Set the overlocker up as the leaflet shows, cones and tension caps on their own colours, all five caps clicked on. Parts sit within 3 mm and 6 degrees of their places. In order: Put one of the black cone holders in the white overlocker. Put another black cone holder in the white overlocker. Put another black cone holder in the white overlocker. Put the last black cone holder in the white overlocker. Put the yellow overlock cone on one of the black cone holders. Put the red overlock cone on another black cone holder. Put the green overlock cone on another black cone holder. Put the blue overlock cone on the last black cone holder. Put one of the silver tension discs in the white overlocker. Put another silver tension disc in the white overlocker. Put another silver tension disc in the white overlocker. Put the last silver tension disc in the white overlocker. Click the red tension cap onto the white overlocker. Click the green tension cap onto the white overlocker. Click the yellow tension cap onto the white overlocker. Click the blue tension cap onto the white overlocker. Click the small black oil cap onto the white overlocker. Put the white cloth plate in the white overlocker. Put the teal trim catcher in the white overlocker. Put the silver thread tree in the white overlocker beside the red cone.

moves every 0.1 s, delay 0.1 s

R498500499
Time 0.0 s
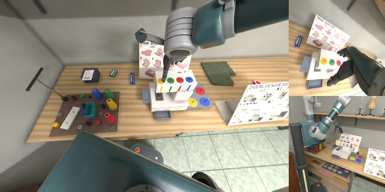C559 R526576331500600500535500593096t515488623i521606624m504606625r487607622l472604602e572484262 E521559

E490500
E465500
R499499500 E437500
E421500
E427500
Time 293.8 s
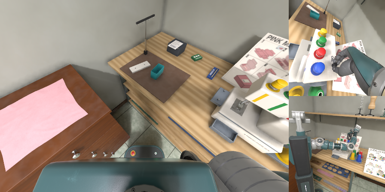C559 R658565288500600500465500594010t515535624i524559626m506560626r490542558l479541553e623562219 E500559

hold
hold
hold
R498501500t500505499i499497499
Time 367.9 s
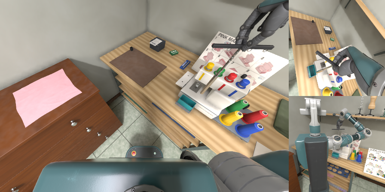C559 R574541321500600500501500600005t515536624i524557625m507556626r490543556l478542551e622540258 E500559

B469502444
B473501451
B477501460
B483500469
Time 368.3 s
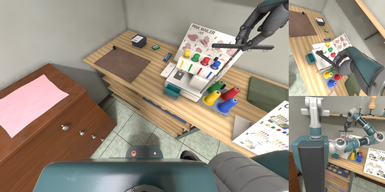C559 R574541321500600500501500600005t515536624i524557625m507556626r490543556l478542551e623540256 E500559

B488500479
B493500488
hold
hold
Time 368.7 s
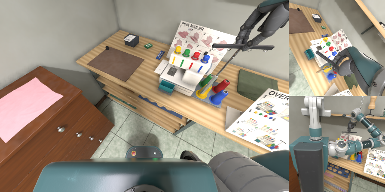C559 R574541321500600500501500600005t515536624i524557625m507556626r490543556l478542551e624540253 E500559

hold
hold
hold
hold
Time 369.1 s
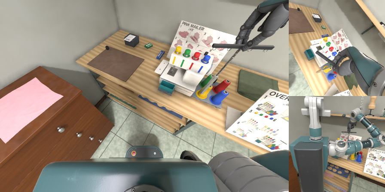C559 R574541321500600500501500600005t515536624i524557625m507556626r490543556l478542551e624540252 E500559

hold
hold
R508501503501502501500
R518503508503505502500
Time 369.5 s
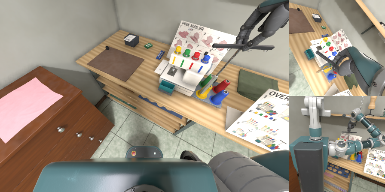C559 R575541321500600500501500600005t515536624i524557625m507556626r490543556l478542551e624540252 E500559

R531505513505509503500
R539507517507512503500
R543509520508513503500
R544509522508513503500
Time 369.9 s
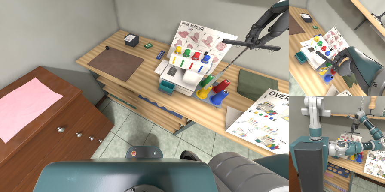C559 R589544328496600508515493599005t515536624i524557625m507556626r490543556l478542551e625544246 E500559

R545509523508512503500
R545509523508511502500
R545510522508509501500
R545511522507508501500
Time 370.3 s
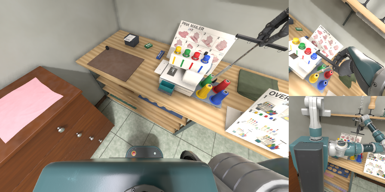C559 R608548339495598519532484593005t515536624i524557625m507556626r490543556l478542551e626548240 E500559

R544513522507506501500
R542516522507505501500
R537521520506505501500
R532524517506504501500
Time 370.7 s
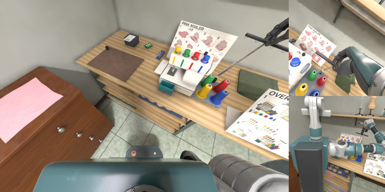C559 R626555349495596528540477589005t515536624i524557625m507556626r490543556l478542551e626549238 E500559

R524526513506503501500
R518525510505502501500
R512523506504502500500
R508520504
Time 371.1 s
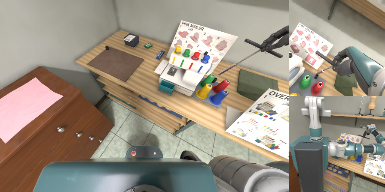C559 R637566354494594534544472585005t515536624i524557625m507556626r490543556l478542551e626550237 E500559

R503516502502501500500
R500511501
R498505499
R498501499
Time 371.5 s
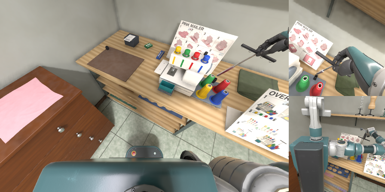C559 R639572356495593536545470584005t515536624i524557625m507556626r490543556l478542551e626550236 E500559

hold
hold
hold
hold
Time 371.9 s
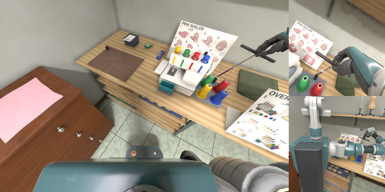C559 R639572356495593536545470584005t515537624i524557625m507556626r490543556l478542551e626550236 E500559

hold
hold
hold
hold
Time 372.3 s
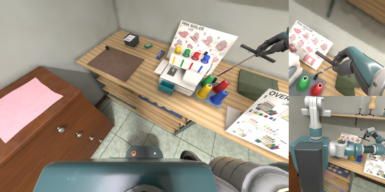C559 R639572356495593536545470584005t515536624i524557625m507556626r490543556l478542551e626550236 E500559

hold
hold
R499504499
R499508501500499500500
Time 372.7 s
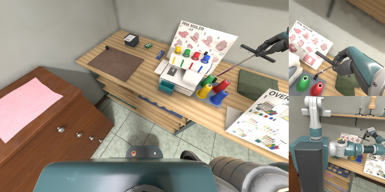C559 R638572356495593536545470584005t515536624i524557625m507556626r490543556l478542551e626550236 E500559

R499509501
R499507501
R499506500
R499506499
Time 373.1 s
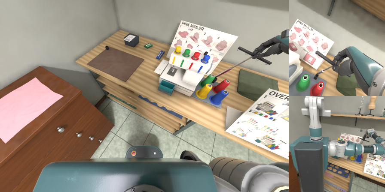C559 R639576356494593536545470584005t515537624i524557625m507556626r490543556l478542551e626550236 E500559

R499505499
R499503499
R499503499
hold
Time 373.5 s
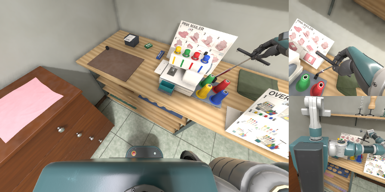C559 R639578357495593537545469584005t515537624i524557625m507556625r490543556l478542551e626550236 E500559

hold
R498500501497500499500
R498497501495500499500
R498497501494499499500
R498497500495499500500
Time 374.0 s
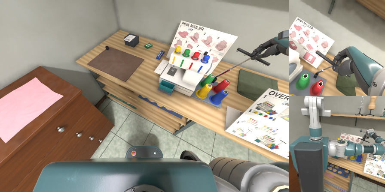C559 R639577357495594533544472585005t515536624i524557625m507556625r490543556l478542551e626550237 E500559

R498498499497500500500
hold
R498502499
R499505501
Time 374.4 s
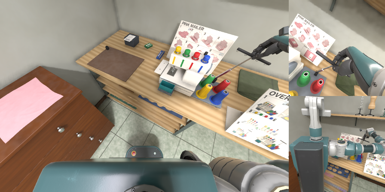C559 R639577357495596529544476587005t516536624i524557625m507556625r490543556l478542551e626550239 E500559

R499505501
R499505500
hold
hold
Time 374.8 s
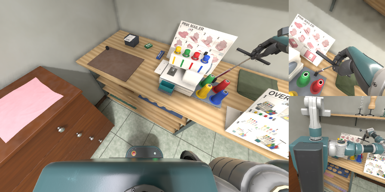C559 R639577357495595529544476586005t516536624i524557625m507555625r490543556l478542551e626550240 E500559

R498498500
R498492500501500500500
R498488499505500500500
R498487496508500500500
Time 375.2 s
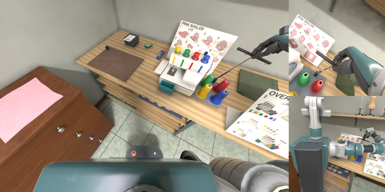C559 R639576357495595530544475586005t516536624i524557625m507556625r490543556l478542551e625550239 E500559

R499491495
R499496497
hold
hold
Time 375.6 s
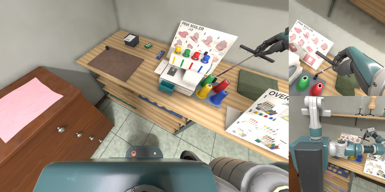C559 R639573357495593536544470585005t516536624i524557625m507556625r490543556l478542551e626550237 E500559

hold
hold
hold
hold
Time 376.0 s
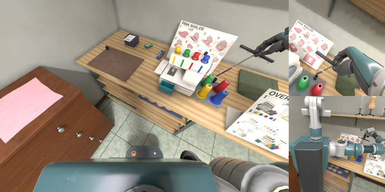C559 R639573357495593536544470585005t516536624i524557625m507556625r490543556l478542551e626550237 E500559

hold
hold
hold
hold
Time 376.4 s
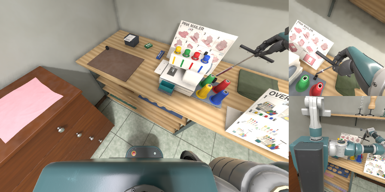C559 R639573357495593536544470585005t516536624i524557625m507556625r490543556l478542551e626550237 E500559

hold
hold
hold
hold
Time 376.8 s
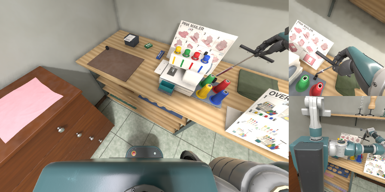C559 R639573357495593536544470585005t516536624i524557625m507556625r490543556l478542551e626550237 E500559

hold
hold
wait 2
R498499500
Rt500516494m498490495
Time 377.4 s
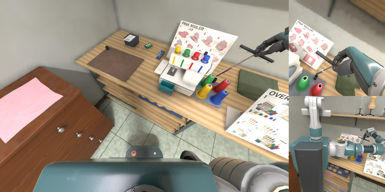C559 R639573357495593536544470585005t516536624i524557625m507556625r490543556l478542551e626550237 E500559

R499499499
R499499498501500500500
hold
R498503497m500491496
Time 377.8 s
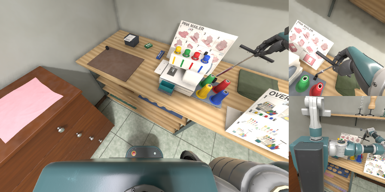C559 R639573357495593536544470584005t515537624i524557625m505556625r490543556l478542551e626550237 E500559

R499507497
R499508497
R499506497500499500500
R498505497
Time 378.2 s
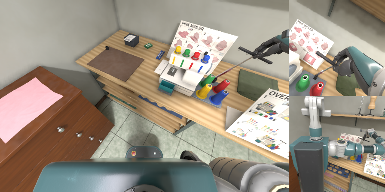C559 R639576356495593536544469584005t515537624i524557625m506556626r490543556l478542551e626550235 E500559

R499504498
R499504499
R499505499
hold
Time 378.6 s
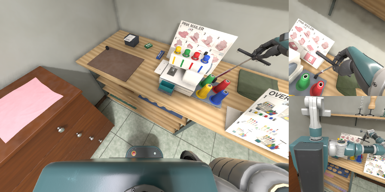C559 R639577356495593537543469585005t515537624i524557625m506556626r490543556l478542551e626550235 E500559

hold
hold
R498501501498500499500
R498499501496500498500
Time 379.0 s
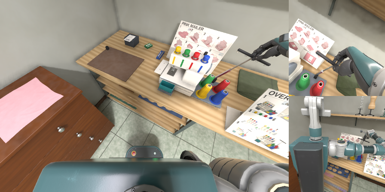C559 R639578356495593537543469585005t515537624i524557625m506556626r490543556l478542551e626550235 E500559

R498499501496500498500
R498499501
hold
R498500499499500500500
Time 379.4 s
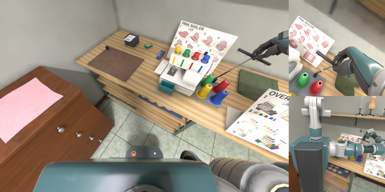C559 R639577356497594533543472586005t515537624i524557625m506556626r490543556l478542551e626550237 E500559

R498503500
R498506501
R498507501
hold
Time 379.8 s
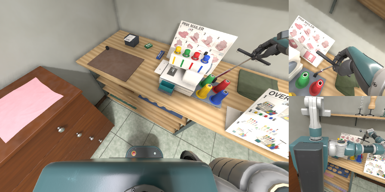C559 R639578356497594533543472586005t515537624i524557625m506556626r490543556l478542551e626550237 E500559

hold
hold
R499501500
R499497499
R499497499
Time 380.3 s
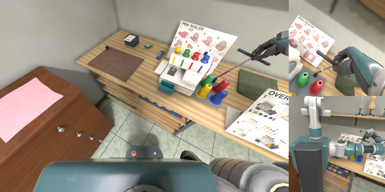C559 R639578356497595532543472586005t515537624i524557625m506556626r490543556l478542551e626550238 E500559

R498497499
hold
R498498498
R498502499
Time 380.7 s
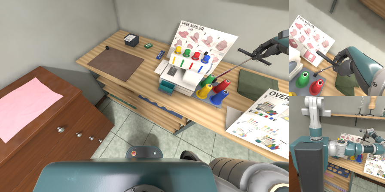C559 R639577356497595532543473586005t515537624i524558625m506556626r490543556l478542551e626550237 E500559

R498505501
hold
hold
R499500499
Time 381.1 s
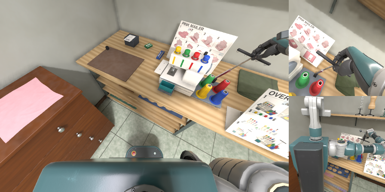C559 R639578357497595533543472586005t515537624i524558625m506556626r490543556l478542551e626550238 E500559

R499496498
hold
hold
hold
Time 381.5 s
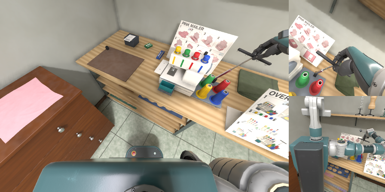C559 R639577356497595532543473586005t515537624i524558625m506556626r490543556l478542551e626550237 E500559

hold
R499501500t501515495i498493497m500490495
R499505501
hold
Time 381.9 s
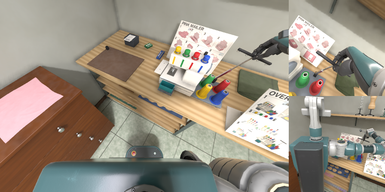C559 R639577356497595532543472586005t515537624i524558625m506556626r490543556l478542551e626550237 E500559

R498503499
hold
hold
R498496500500500500500
R498491500501500500500
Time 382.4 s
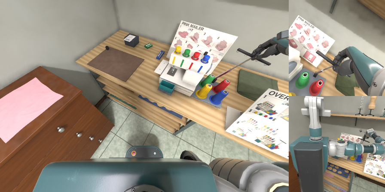C559 R639578357497595532543472586005t515537624i523557625m506556626r490543556l478542551e626550238 E500559

R498487501503501501500
R498488499505501502500
R498492498
hold
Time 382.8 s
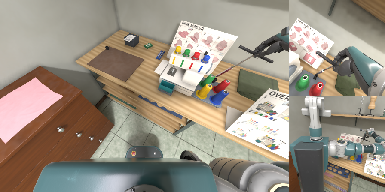C559 R638574357496594535544471585005t515536624i523557625m507556626r490543556l478542551e626550237 E500559

hold
hold
hold
hold
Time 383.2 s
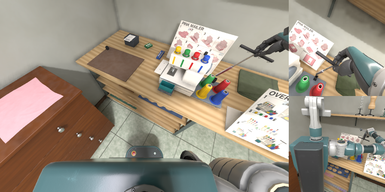C559 R638573357495593537544469584005t515536624i523557625m507556626r490543556l478542551e626550236 E500559

hold
hold
hold
hold
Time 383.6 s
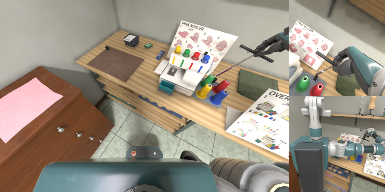C559 R638573357495593537544469584005t515536624i523557625m507556626r490543556l478542551e626550236 E500559

hold
hold
hold
hold
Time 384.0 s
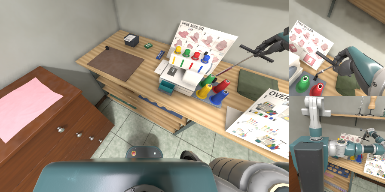C559 R638573357495593537544469584005t515536624i523557625m507556626r490543556l478542551e626550236 E500559

hold
hold
hold
R499503498
R500506497m499489495
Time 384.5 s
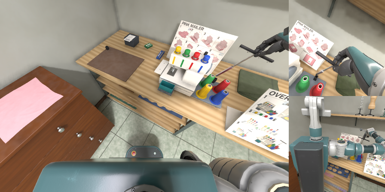C559 R638573357495593537544469584005t515536624i523557625m507556626r490543556l478542551e626550236 E500559

R500507497500501500500
R500505498
R499505498
R499505498
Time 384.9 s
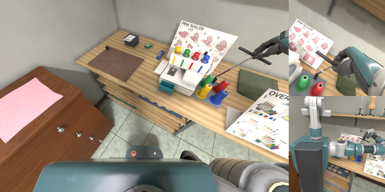C559 R639576356495593537545469584005t515536624i523557625m506555626r490543556l478542551e626550236 E500559

R499504498
R499503499
hold
hold
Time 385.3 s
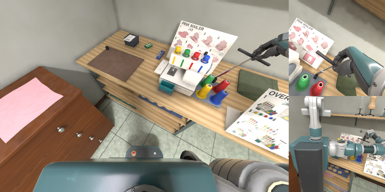C559 R639578356495593537545469584005t515536624i523557625m506555626r490543556l478542551e626550235 E500559

R498502500
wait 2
R499500500498500500500
R499498500496500499500
R498497501495500499500
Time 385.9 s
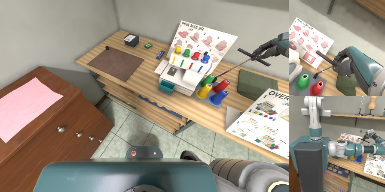C559 R639578356495593535545470584005t515536624i523557625m506555626r490543556l478542551e626550236 E500559

R498498501496500499500
hold
R498499498t500516494i500494498
R498502499
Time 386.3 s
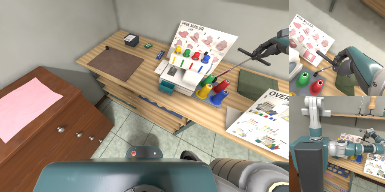C559 R639578356496595531545474586005t515536624i523557625m506555626r490543556l478542551e626550238 E500559

R498505501
R498505501499500500500
Rt500516495i498495499
hold
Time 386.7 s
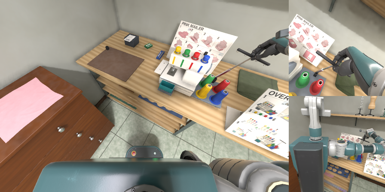C559 R639578357497595531545474586005t515536624i525557625m506555626r490543556l478542551e626550239 E500559

hold
R499500499
R499497498
R499497499
